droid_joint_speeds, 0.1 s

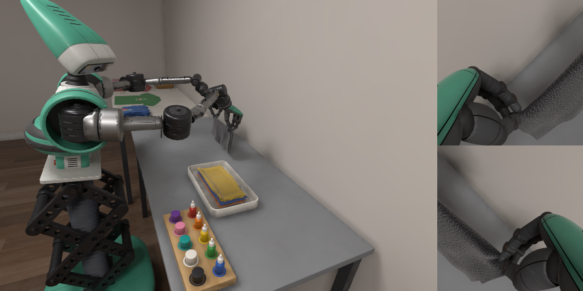R joints 92 12 -76 60 59 -69 37, 678 -9 1009, -1 -1 -100, 98 20 -1, 0, tips 17 44 122, 22 52 123, 6 57 125, -10 43 56, -22 42 51. L joints 95 39 -82 70 75 -60 20, 681 203 1007, 0 -1 -100, -97 23 0, 0, tips 16 -45 122, 23 -59 125, 6 -56 124, -10 -43 56, -22 -42 51. Torso joints 256. Base. Camera 124 -1013 1446, 40 81 -43, 91 -42 5

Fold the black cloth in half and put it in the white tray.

[-0.02, 0.10, 0.01, 0.12, 0.00, -0.02, 0.02, 1.00, 0.000, 0.000, 0.000, 0.000, 0.000, 0.000, 0.000, 0.000, 0.000, 0.000, 0.000, 0.000, 0.000, 0.000, 0.000, 0.01, -0.01, -0.01, 0.06, -0.04, -0.02, 0.08, 1.00, 0.000, 0.000, 0.000, 0.000, 0.000, 0.000, 0.000, 0.000, 0.000, 0.000, 0.000, 0.000, 0.000, 0.000, 0.000, 0.000, 0.000, 0.000, 0.00]
